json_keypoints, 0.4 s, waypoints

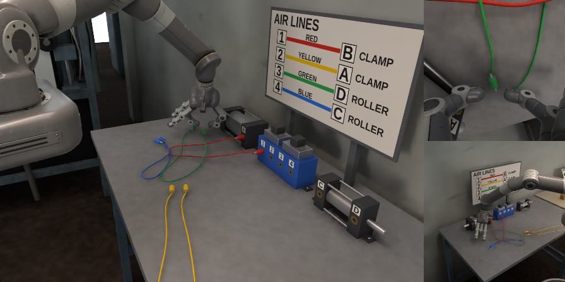R 724 332 41, 12 23 -97, -74 67 7, 31, tips 0 -28 158, 30 125 157, 0 26 160, -30 125 157. Base. Camera 0 -684 560, 54 72 -43, 80 -60 0
{"arm": {"points": [708.9, 303.9, 156.7, 742.6, 314.6, 39.2, 705.1, 348.6, 42.5], "thumb": [0.0, -28.1, 157.7], "index": [30.3, 124.9, 156.9], "middle": [0.0, 25.9, 159.8], "ring": [-30.3, 125.2, 156.6]}, "base": [0.0, 0.0, 0.000]}

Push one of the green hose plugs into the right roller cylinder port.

{"arm": {"points": [706.8, 306.5, 143.3, 741.2, 315.4, 26.3, 709.9, 351.0, 29.4], "thumb": [0.0, -26.1, 156.7], "index": [30.3, 124.1, 157.3], "middle": [0.0, 22.9, 158.8], "ring": [-30.3, 124.2, 157.6]}, "base": [0.2, 0.0, -0.001]}
